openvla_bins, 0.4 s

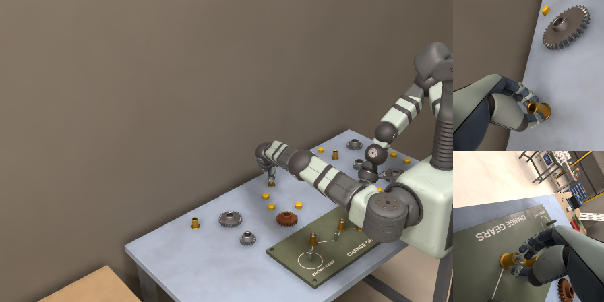R 429 206 1815, 3 85 53, -61 44 -66, 21, tips 13 21 104, 20 54 106, 5 54 106, -8 36 47. L 165 103 2085, 7 85 52, -9 53 -84, 15, tips 13 -25 105, 20 -52 106, 5 -52 106, -8 -34 55. Base. Camera 1209, -6 -85 -52

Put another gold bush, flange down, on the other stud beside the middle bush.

127 88 176 128 151 141 111 128 127 128 128 130 128 128 130 128 128 127 132 128 128 128 128 132 130 0 129 121 125 127 131 127 128 129 126 128 128 127 128 128 128
